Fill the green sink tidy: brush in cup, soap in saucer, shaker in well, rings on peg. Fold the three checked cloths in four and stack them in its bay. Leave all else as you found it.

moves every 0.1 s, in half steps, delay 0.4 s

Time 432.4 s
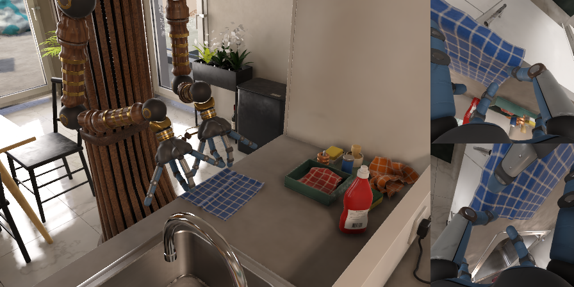C528 R476683505537586466541452422032t500474679i644500659m500526679r354500657e362647578 L509684545531587461455549574033t500527679i640500663m500474679r355500659e460650669

hold
hold
R488500514496500495500t500495500m500505500 L491498511496500495500t500505500m500495500
R475502525491500491500t500490500m500510500 L482498520489500491500t500510500m500490500
R467502530488500489500 L476500526487500490500e494496561
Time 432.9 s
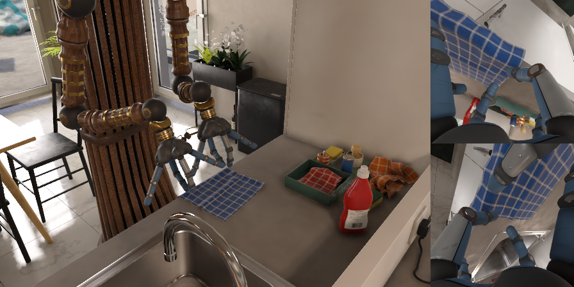C528 R476683505537586466541452422032t500474679i644500659m500526679r354500657e362647578 L509684545531587461455549574032t500526679i640500663m500474679r355500659e460650669

R468500528488500489500 L476500526488500489500
R472502526491500488500 L480500523488500489500
R474506522491500488500e434468520 L482502520487500490500
R480516516488498489500 L487512516487500490500
R488524509487498486500 L491524511485500489500
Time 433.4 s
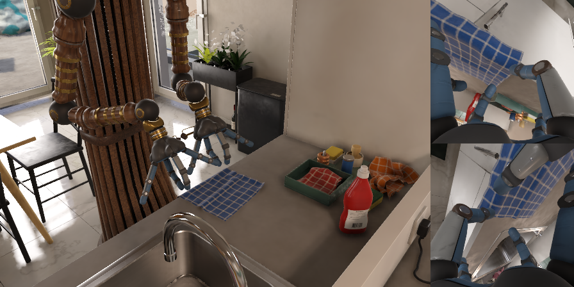C528 R471684510542582460537445426049t500465679i644500659m500534679r354500657e351643582 L505684548536582455458557571050t500535679i640500663m500466679r355500659e459650678

R491528504487500486500 L497530510486500488500
R491528504489500487500 L498528508486500488500
R496526503493500492500 L498526503
R500524500 L499524502
R504524497498500499500 L503524499
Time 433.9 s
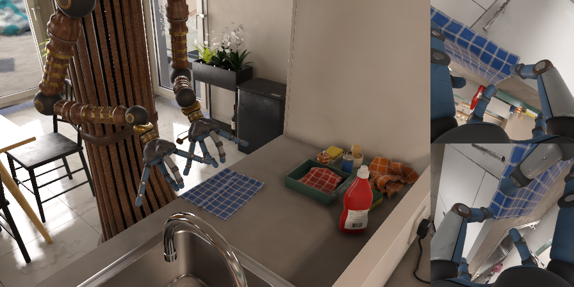C528 R466688513551572453531433432052t500464679i644500659m500536679r354500657e336636588 L502687552544572446464569563052t500536679i640500663m500464679r355500659e457647692

R504522497 L505522498
R503514499 L503514499
hold
hold
hold
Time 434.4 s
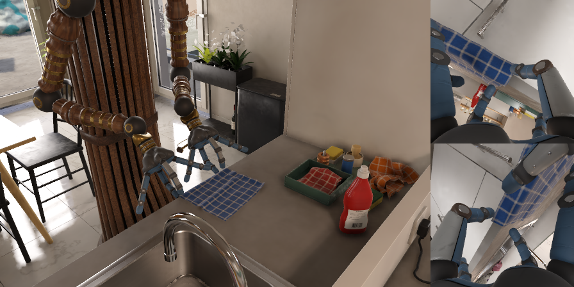C528 R466695513555567449527429435052t500464679i644500659m500536679r354500657e333634592 L502694552547567443467573559052t500536679i640500663m500464679r355500659e456646696

R502474501506500506500t500505500i502500498m500494500 L503474499504500505500t500495500m500505500
R504448500509500512500 L502448497510500510500
R507438499513500514500t500505500m500494500 L501438494514500512500t500495500m500506500
R512442495513500514500t500501500i502500498m500497499 L508444490516500512500t500498499i506500495m500503499r499500499
R534460476515500515500t500506498i501500499m500491496r502500502 L527460472517500514500t500491496i504500497m500512494r501500501
R556478453515500518500t500502500i502500498m500498500r501500500 L547478453517500514500t500498499i505500495m500503499r499500499
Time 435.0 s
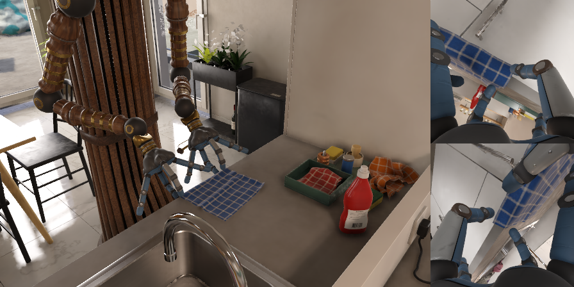C528 R466692513553569451529431433047t500467679i644500659m500533679r354500657e335635589 L502692552546569444466572561047t500533679i640500663m500466679r355500659e456647693

R567486446515500518500t500503499i502500498m500495498r501500501 L557488443517500514500t500493497i500500499m500511495r501500501
R567488446514500517500t500507497i499500501m500489495r504500503 L557490443517500514500t500489495i495500504m500516492r504500503
R561496449510500510500t500500501i505500496m500502501r496500496 L549496449511500509500t500486493i492500506m500520489r508500507
R555504455r497500497 L545504456t500506503i503500498m500492504r497500497
R551508458i504500496 L542508462t500512507i506500495m500483510
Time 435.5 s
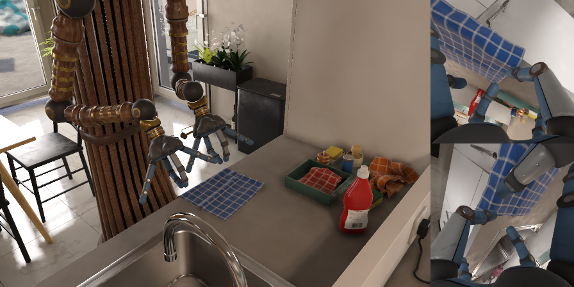C528 R473682508543581460537443426033t500473678i643500661m500525677r355500658e351643582 L507682546537581454459559570030t500525677i644500660m500476676r356500660e459650677

R551508458 L543508460m500482510r493500494
R552510456i502500498 L544510458
R550512455i504500496 L543512460t500501500i503500497
R533510473 L528512474t500499499m500499500
R511510492 L508510493t500500499
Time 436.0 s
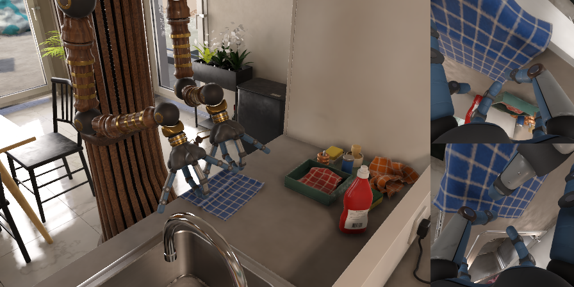C528 R489683493537587467541452422034t500473679i645500659m500526678r354500658e379650572 L521682532532587462455549575024t500524677i644500659m500480675r357500660e465649654

R500508504 L498510503t500501500
R500508504 L500508504t500501501
R503506499 L505506498
R505502496 L509502491
R506500497t500499500 L510500490
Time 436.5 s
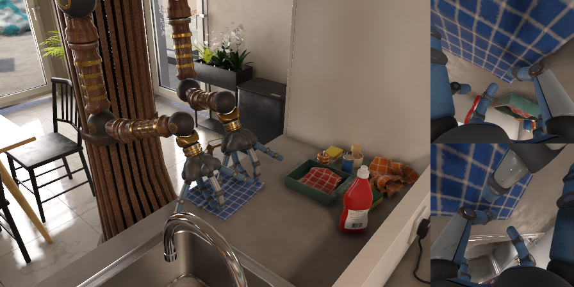C528 R500686484537587467541453422035t500473679i643500660m500527679r354500658e392650567 L531686523532587462455549575035t500527678i643500660m500472679r354500657e469648644

R506500497 L511500492
R506500497t500498500 L511500492
R506498497 L511500492
R505498496t500498501 L511500492
R505500496t500498501 L511498492t500502500
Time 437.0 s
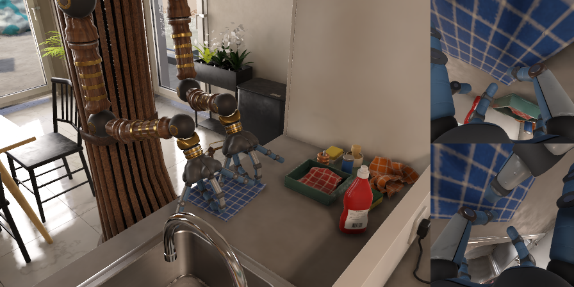C528 R501688483537587466541452422034t500474679i643500660m500527679r354500658e392650566 L532688521532587461455550574035t500527679i643500660m500472679r354500657e470647643

R506500497 L511498492
R506498497 L512500491t500502501
R506498497 L512500491t500502501
R506500497 L511498492
Rt500498501
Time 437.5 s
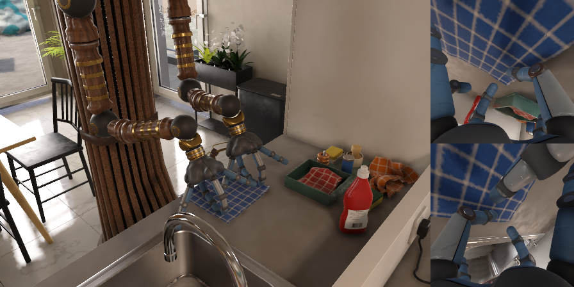C528 R503688482537587466541452422035t500473678i643500660m500527679r354500658e395650565 L535688518532587461455550574035t500527679i643500660m500472679r354500657e471646639

L502500501
L501500503t500502501
hold
R499498502 L501498503
R499486502t500497502 L498486503
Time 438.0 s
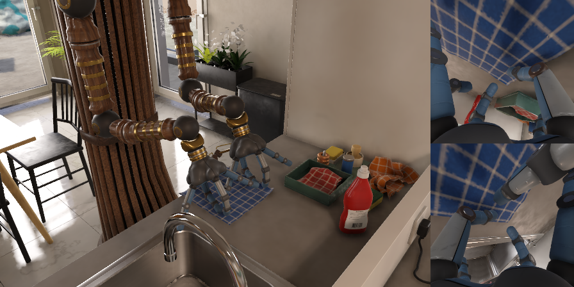C528 R504688480537587466541452422035t500473678i643500660m500527679r354500658e397650565 L538688516532587461455550574036t500528679i644500660m500472679r354500657e473645636

R496472507 L493474508
R475472528t500501500 L474474529t500499500
R449482550t500502499 L453484556
R437488563 L440490570
R436490565 L439490572
R438492562 L441492568
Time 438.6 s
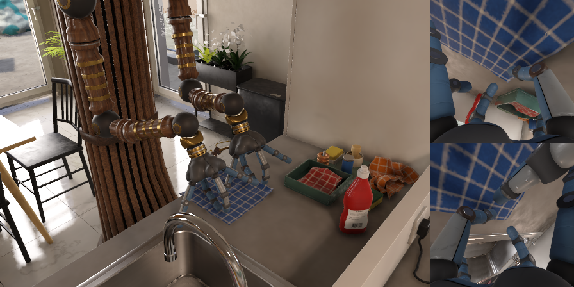C528 R503684481537586466541452422038t500470680i643500660m500527679r354500658e397650565 L537684517532586461455550574038t500529679i644500660m500472679r354500657e472645636

R440494558e422490521 L442494566
R444498556497500498500 L440502570494500494500
R448506551492500493500 L436512577487500490500
R448510551490500490500 L435516580484500487500e471492637
R450508552489500487500 L439516576483500486500e479484635
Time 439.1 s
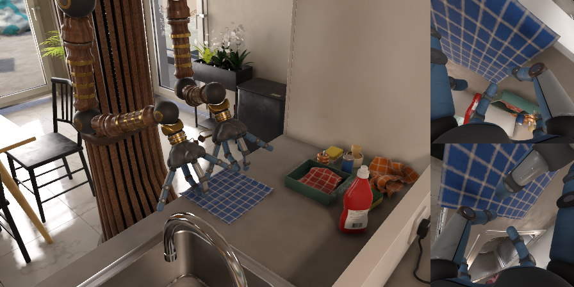C528 R486681497537586466541452422036t500472679i643500660m500527679r354500658e377650573 L521681535532586461455550574036t500528679i644500660m500472679r354500657e465650655

R451510551491500488500 L462524552483500486500
R454514545490500490500 L486536522484500487500
R471522527489500487500 L496540507485500489500
R487534511489498487500 L498540503487500490500
R495540504487498486500 L505532496490502492500
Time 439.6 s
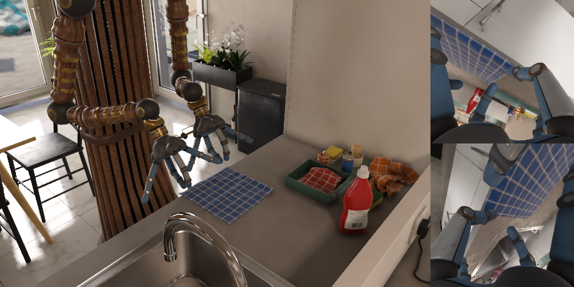C528 R472683511544580459536443426036t500472679i643500660m500527679r354500658e350643581 L505684554541577450461564567036t500528679i644500660m500472679r354500657e458648687

R496540503487500486500 L513524489
R505532496 L519512486
R517522486497500496500 L520504484
R522512480e520514481 L514500487
R520504481
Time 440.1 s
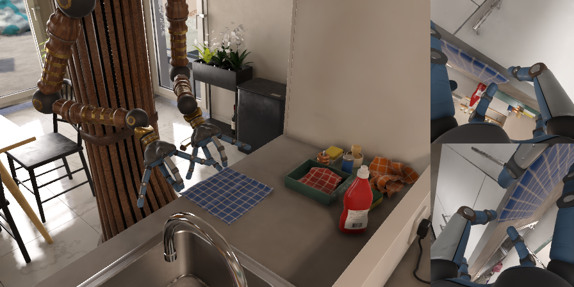C528 R466692516554568450528430434036t500472679i643500660m500527679r354500658e333634590 L506694554547567442468574559036t500528679i644500660m500472679r354500657e455646697

R512498491
hold
hold
hold
R500500500
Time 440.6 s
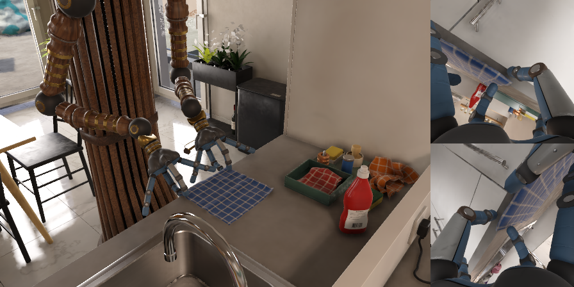C528 R471695512555567450527429435036t500472679i643500660m500527679r354500658e337636588 L509695551547567442468574559036t500528679i644500660m500472679r354500657e456647694

hold
R500500500
R501500498 L500500500
hold
hold
hold
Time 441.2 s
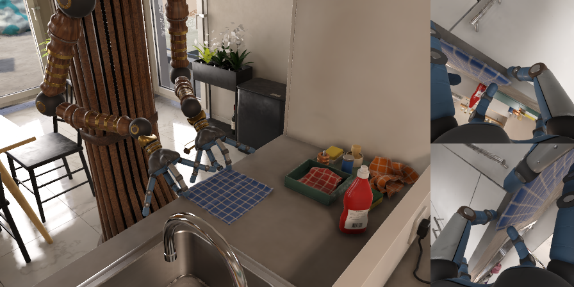C528 R471695512555567450527429435036t500472679i643500660m500527679r354500658e337636588 L509695552547567442468574559036t500528679i644500660m500472679r354500657e456647694

R497500505t500506500i503500497m500495500 L498500503t500494500i502500498m500505500
R496500507t500511500m500489500 L496500507t500489500m500511500
R496498507t500513500m500488500 L495500509t500487500m500512500
R496498507t500504498i503500497m500495498 L494500506t500497498m500504498
R496498507t500507496i501500499m500490495r504500504 L495498504t500491495i501500499m500514493r503500502
R497496505t500506497i499500500m499489495r506500505 L498496503t500498500i504500497m500506499r501500500
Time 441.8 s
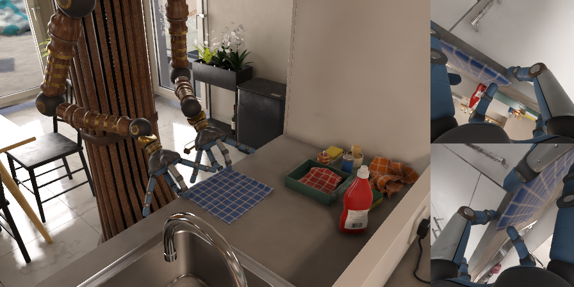C528 R471695512555567450527429435034t500473679i643500660m500527679r354500658e337636588 L509695551547567442468574559034t500527679i643500660m500473679r354500657e456647694

R498494503t500507498i499500501m499490496r507500506 L498494503t500493498i502500498m500511496r502500501
R498496503t500502500m499495498r504500503 L498496503t500489494i499500501m500518489r506500505
R498496503r504500503 L498496503t500483490i492500506m500525483
R500496504 L496496503t500488493m500519487r508500506
Rt500501500m500497499r503500502 Lt500490494i492500506r508500506
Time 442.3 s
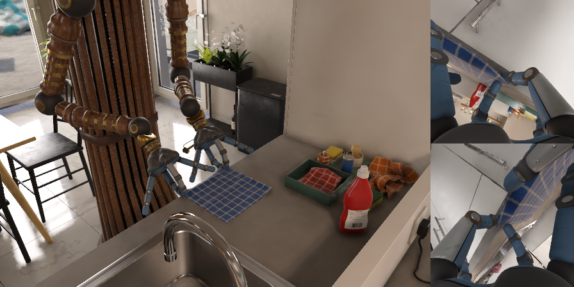C528 R470694513555567449527429435007t500487676i640500663m501514677r357500660e336636588 L508694553547567442468574559008t500513676i642500661m500485677r356500659e456646696

Rt500502499i499500501m500497498r503500502 Li492500505m500518488r508500505
R500498500t500503499i498500502m500496498r504500503 Lt500492495i492500505m500517489r508500505
Rt500503498i497500502m500495497r505500503 Li492500505m500516490r508500505
Rt500504498i497500502m500494497r506500504 Lt500493496i492500505m500515490r508500505
Rt500504497i497500503m500492496r506500503 Li492500505m500515491r509500505
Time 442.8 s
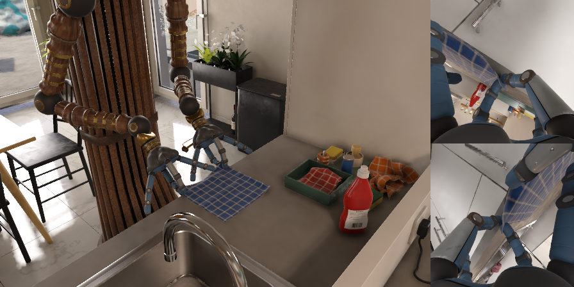C528 R469694514555567450527429435000t500489676i640500663m500510675r364500665e336635589 L507694553547567442467574559000t500507675i635500666m500490676r366500667e456646696

R500498504t500505497i493500505m500491495r505500503 Lt500494496i492500504m500514491r509500504
Rt500506496m500490494r506500503 Lm500513492r508500504
Rt500507496i497500502m500490494r506500504 Lt500494497i496500502
Ri502500499m500489493r507500504 Li496500501m500512493
Ri503500498m500490494r507500503 Lt500495497
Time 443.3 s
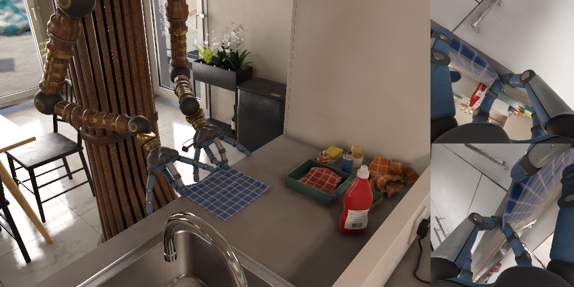C528 R469693514555567450527429435000t500490676i637500665m500509675r372500670e335635589 L507693553547567442468574559000t500507675i622500674m500490676r378500674e456646696

Rr506500503
Lt500496498m500511494
Rt500511494i499500500m500485490r501500501 Lt500491494i502500499m500517489r498500499
Rt500511493m500483489r499500500 Lt500487492i502500500m500522485
Rt500512492i498500501m500482488 Lt500487491i501500500m500523484r499500500
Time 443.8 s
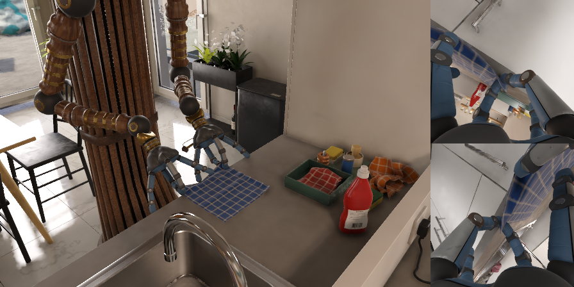C528 R469693514555567450527429435000t500490676i630500671m500508675r382500675e335635589 L507693553547567442468574559000t500508675i615500677m500490676r385500677e456646696

Rt500513492i495500503m500481487
Rt500513491i494500503m500480486 Lr501500500
Rt500514491m500479486r501500500
Ri496500502r502500500 Li499500500r501500500
Ri495500502
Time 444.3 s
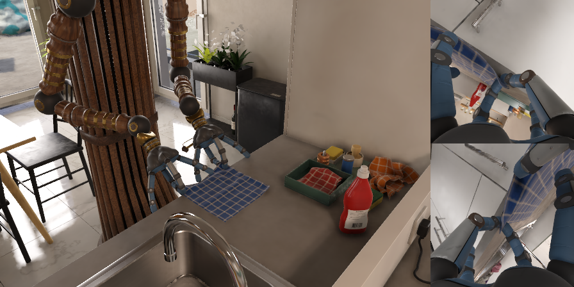C528 R469693514555567450527429435000t500491676i628500671m500508675r382500676e335635589 L507693553547567442468574559000t500507675i617500676m500490676r383500677e456646696

Ri495500502r501500500
R503492499501500503500i496500502m500479485 L503492499502500501500
R508478493503500506500i497500501 L507478495507500504500
R512470491507500508500 L509470491508500507500
R513470489509500509500 L511468488508500507500
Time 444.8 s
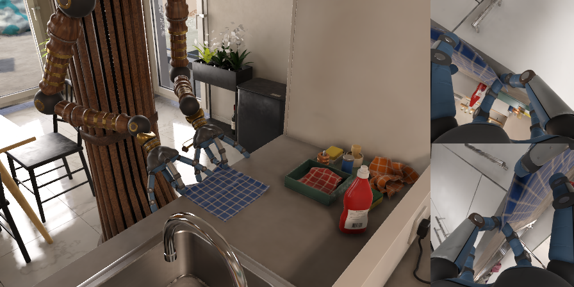C528 R469693514555567450527429435000t500491676i618500676m500508675r384500676e335635589 L507693553547567442468574559000t500507675i615500677m500491676r384500677e456646696

R514470487509500509500 L513470489510498508500
R517470486509500509500 L516468484510498508500
R519470483509500509500 L519470483511498509500
R520470481510502510500 L519472483511498509500
R520470481510502510500 L520470481511498509500
